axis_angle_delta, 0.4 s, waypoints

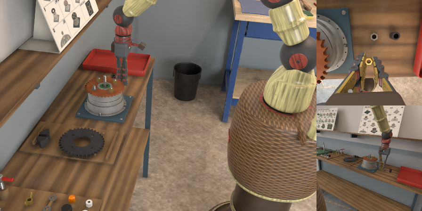R 649 -157 56, 0 0 -100, -1 -100 0, 16. Base. Camera 373 1166 800, 7 -84 -54, -99 -12 6

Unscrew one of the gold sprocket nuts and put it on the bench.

position: -0.1 -0.3 -3.6; rotation: -0.90 0.42 0.11 0.6; gripper: 1.0
base: 0.0 0.0 0.0
